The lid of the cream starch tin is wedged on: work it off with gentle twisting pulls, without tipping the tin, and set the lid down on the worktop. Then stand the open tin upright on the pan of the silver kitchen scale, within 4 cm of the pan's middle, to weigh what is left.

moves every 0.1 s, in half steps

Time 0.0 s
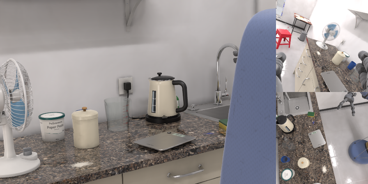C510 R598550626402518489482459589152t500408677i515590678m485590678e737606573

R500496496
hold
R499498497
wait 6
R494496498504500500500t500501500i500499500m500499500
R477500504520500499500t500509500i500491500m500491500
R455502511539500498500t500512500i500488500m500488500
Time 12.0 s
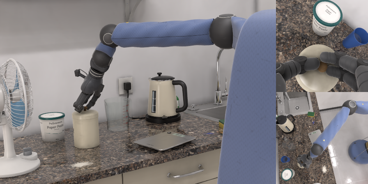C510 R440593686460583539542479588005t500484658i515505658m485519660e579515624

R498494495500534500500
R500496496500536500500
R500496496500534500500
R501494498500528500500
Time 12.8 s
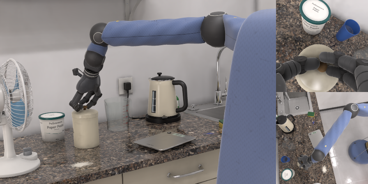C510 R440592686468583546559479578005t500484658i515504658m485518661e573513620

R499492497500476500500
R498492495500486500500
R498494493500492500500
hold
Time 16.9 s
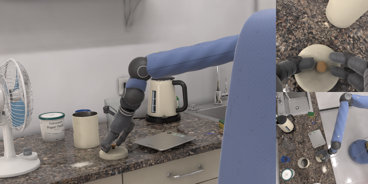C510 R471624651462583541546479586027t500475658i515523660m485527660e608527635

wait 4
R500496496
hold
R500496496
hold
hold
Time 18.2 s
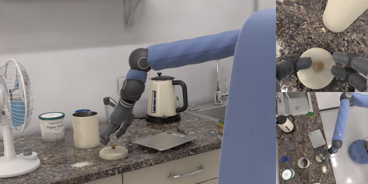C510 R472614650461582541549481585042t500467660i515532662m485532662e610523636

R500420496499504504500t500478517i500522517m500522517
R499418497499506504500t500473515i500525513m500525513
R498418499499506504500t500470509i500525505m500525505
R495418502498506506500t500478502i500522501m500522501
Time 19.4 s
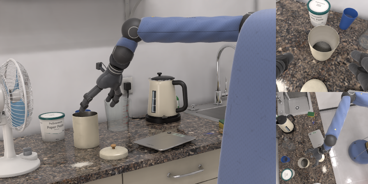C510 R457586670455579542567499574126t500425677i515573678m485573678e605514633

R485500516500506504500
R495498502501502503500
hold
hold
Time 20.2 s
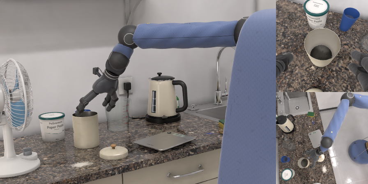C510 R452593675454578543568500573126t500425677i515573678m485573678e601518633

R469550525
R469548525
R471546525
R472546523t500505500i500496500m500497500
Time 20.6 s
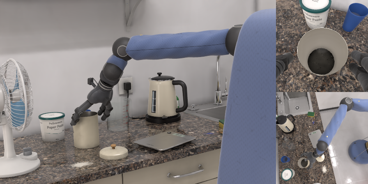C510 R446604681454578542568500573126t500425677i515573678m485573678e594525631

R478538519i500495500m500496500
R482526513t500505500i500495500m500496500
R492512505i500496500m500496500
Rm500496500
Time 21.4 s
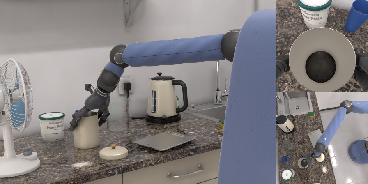C510 R443609684454578543568500573111t500432677i515564678m485566678e590528630

Rt500511500i500488500m500488500
Rt500510500i500495500m500488500
Rt500497500m500501500
R500496496t500501500i500496500m500499500
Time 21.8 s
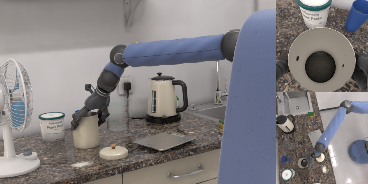C510 R443609684454578543568500573101t500436677i515559678m485559678e590529630

Rt500506500i500492500m500496500
Rt500509500m500494500
R499494497t500512500i500489500m500490500
R499490497
R499482497i500489500
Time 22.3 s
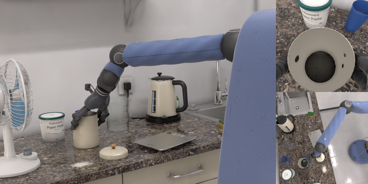C510 R443608684454578543568500573098t500437676i515558678m485558678e590528630

R500476496
R501480496
hold
hold
hold
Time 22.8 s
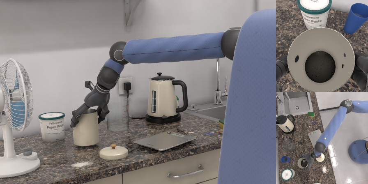C510 R443606684454578543568500573098t500437676i515558678m485558678e590527630

R510484495
R526470493
R546456492
R559454491500502500500
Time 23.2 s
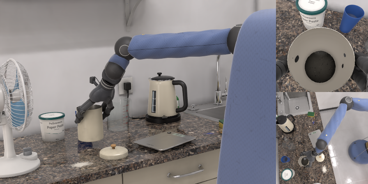C510 R450600683454578543569500573098t500437676i515558678m485558678e596524632

R576464491500504500500
R592480488500506500500
R599492487500508500500
R601496487499510497500
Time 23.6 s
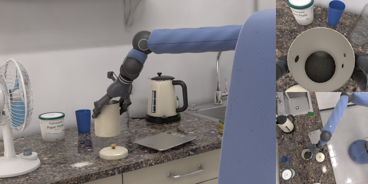C510 R469597682456577546572500569098t500437676i515558678m485558678e614521636

R601498487499510497500
R601496487498510499500
R601496487500510500500
R601496487501510498500e582498504
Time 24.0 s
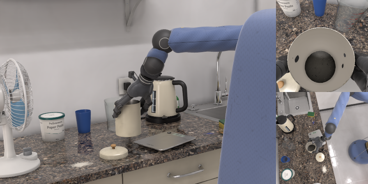C510 R491597680459577549577500564098t500437676i515557678m485558678e632521639

R601496487499510497500e577496501
R601496487498510499500e582500499
R599500488498510499500e581502497
R592504488499510497500
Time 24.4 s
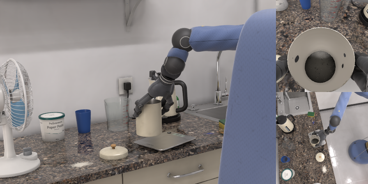C510 R512597678463577551581500558098t500437676i515557678m485558678e650520638

R573518489499508497500
R548532493
R523534496
R508526497
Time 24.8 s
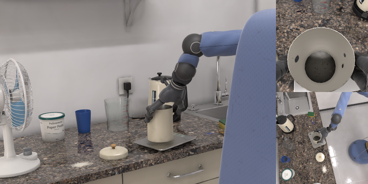C510 R521603678465578552583500556098t500437676i515557678m485558678e659523638

R501512496
hold
R500498496
hold
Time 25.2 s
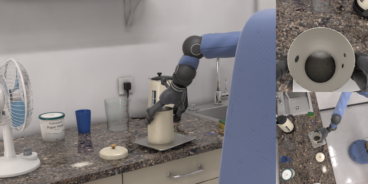C510 R521604678465578552583500556098t500437676i515558678m485558678e659524638

Rt500509501i500492500m500494500
R499498497t500503500i500497500m500498500
Rt500499500i500501500m500501500
Rt500498500i500502500m500502500
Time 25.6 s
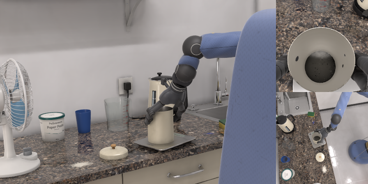C510 R521604678465578552583500556101t500436676i515559678m485559678e659524638

Rt500497500i500503500m500503500
Rt500496500i500504500m500504500
Rt500491500i500511500m500511500
Rt500494500
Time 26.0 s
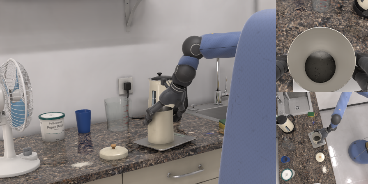C510 R521605678465578552583500556115t500429676i515566678m485566678e659524638

hold
hold
hold
hold
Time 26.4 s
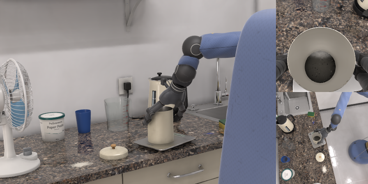C510 R521605678465578552583500556120t500428676i515570678m485570678e659524638

R500494496t500497500i500503500m500503500
R505482487t500491500i500511500m500511500
R514466475t500486500i500513500m500514500
R524444460i500512500m500512500
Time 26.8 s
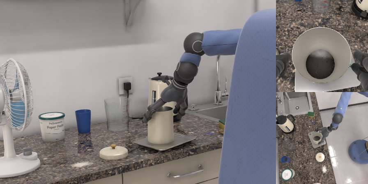C510 R523600675465578552583500556143t500417676i515582678m485582678e661522638

R530426449i500506500
R533416442500502500500e528452489
R534414440
R533416442
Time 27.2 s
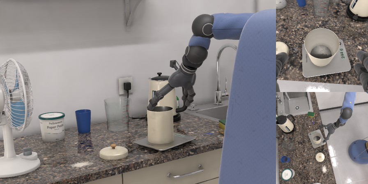C510 R531583663464577553583500556150t500413676i515586678m485586678e666513635

R531420446
R525436456e518450486
R518454469e515444484
R509474482e511464489
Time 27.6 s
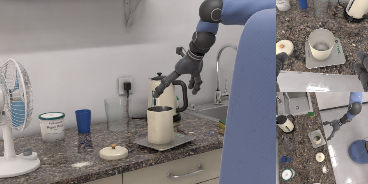C510 R536572656465577553583500556150t500413676i515586678m485586678e670502632

hold
hold
hold
hold
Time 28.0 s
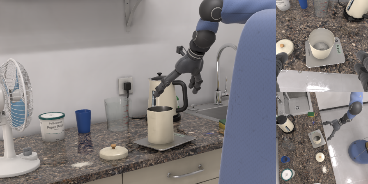C510 R536572656465578552583500556150t500413676i515586678m485586678e670500632

hold
hold
hold
hold
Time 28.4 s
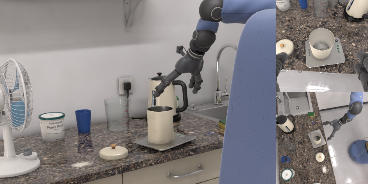C510 R536572655465578552583500556150t500413676i515586678m485586678e670500632

hold
hold
hold
hold
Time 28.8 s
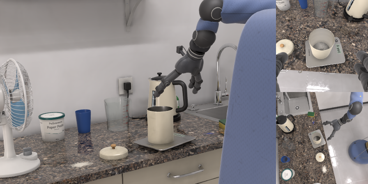C510 R536572655465578552583500556150t500413676i515586678m485586678e670500632

done
